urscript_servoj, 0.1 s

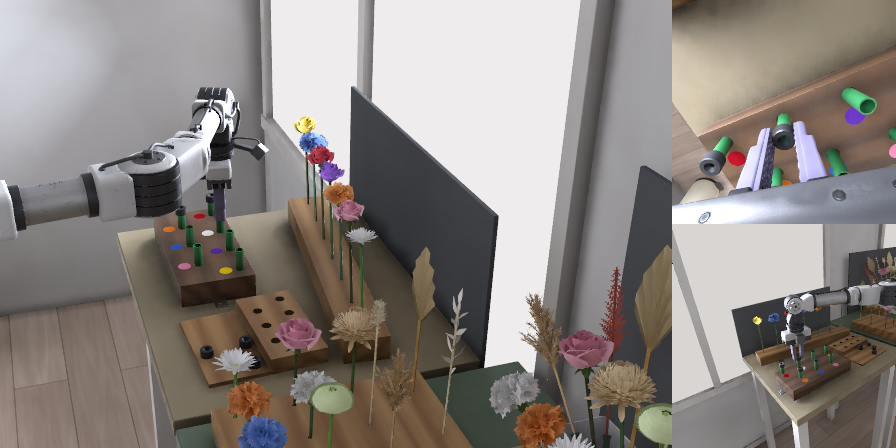R joints -9 91 -90 70 91 -90 77, 697 434 91, 0 1 -100, 2 -100 -1, 21. Torso joints 667. Camera 679 -1294 927, 13 88 -45, 99 -14 1
servoj([-0.1487, 1.5816, -1.5704, 1.2181, 1.5815, -1.5698, 1.3503])
rq_move(206)
set_torso([0.667])

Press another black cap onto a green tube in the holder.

servoj([-0.1473, 1.5865, -1.5619, 1.2216, 1.5849, -1.5819, 1.3525])
rq_move(254)
